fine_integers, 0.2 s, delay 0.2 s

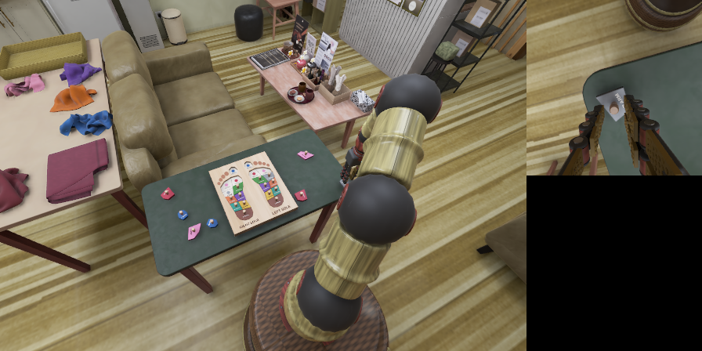R 370 -492 57, 0 0 -100, 31 95 0, 28. Base. Camera 37 149 967, 49 -28 -83, -50 -87 0
37019,-49184,5730,-4973,-31004,-16,2768,0,0,0

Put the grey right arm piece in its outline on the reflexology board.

37062,-49209,3679,-4969,-30990,-37,2070,-3,15,0
